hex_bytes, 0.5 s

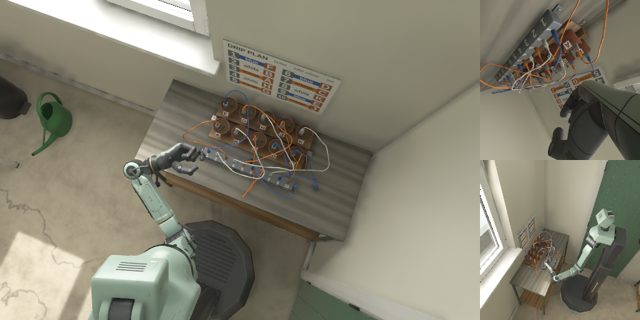R -156 1276 307, 88 -33 -35, 45 29 85, 13, tips 22 34 128, 23 80 131, 8 52 89, -13 49 79. Base. Camera 1519, 0 97 24, 100 0 0

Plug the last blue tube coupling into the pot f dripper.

AF6752BD199C62879DE2E800800800800800800800800800800800800800800800
